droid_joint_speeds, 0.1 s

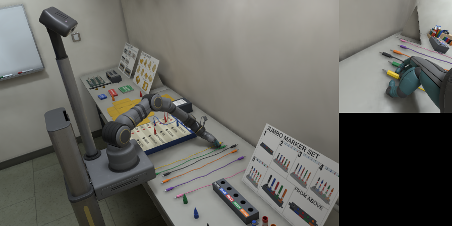R joints -30 75 -12 65 127 -47 -11, 619 85 0, 54 -1 -84, 0 -100 0, 13, tips 14 21 91, 14 58 91, 6 37 62. Torso joints 586. Base. Camera -114 -1189 981, 31 84 -45, 90 -41 -14

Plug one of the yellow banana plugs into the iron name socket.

[0.00, 0.00, 0.00, 0.00, 0.00, 0.00, 0.00, 0.84, 0.000, 0.000, 0.000, 0.000, 0.000, 0.000, 0.000, 0.000, 0.000, 0.000, 0.000, 0.000, 0.00]
